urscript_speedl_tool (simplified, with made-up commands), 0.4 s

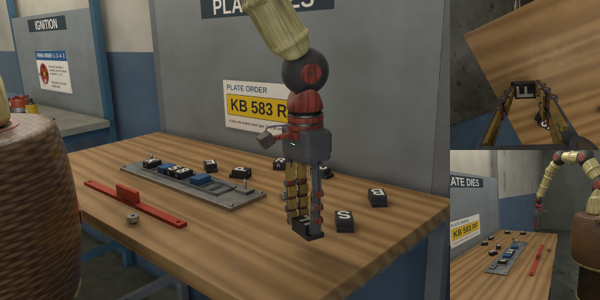R 134 364 790, 0 100 0, -38 0 92, 47. Base. Camera 440, -2 27 96, 100 6 0

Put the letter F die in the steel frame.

speedl(in_tool([0.006, 0.256, -0.032, 0.00, 0.01, -1.30]), a=5)
rq_move(180)
set_base([0.000, 0.000, 0.000])
